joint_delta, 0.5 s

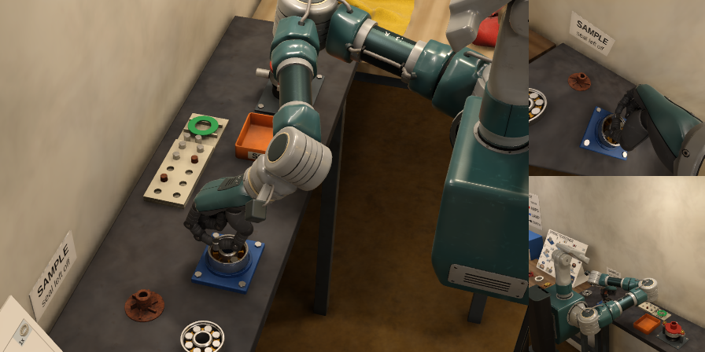R joints 99 15 -94 124 -123 95 -66, 430 100 49, 6 9 -99, 100 -7 5, 2, tips 17 34 106, 19 57 108, 6 45 65, -10 42 58, -21 41 53. Torso joints 597. Camera 81 957 1025, 22 -71 -67, -95 -31 1

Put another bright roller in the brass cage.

R484496480498476491509498t500501500i500499500m500500500r500500500l500500500
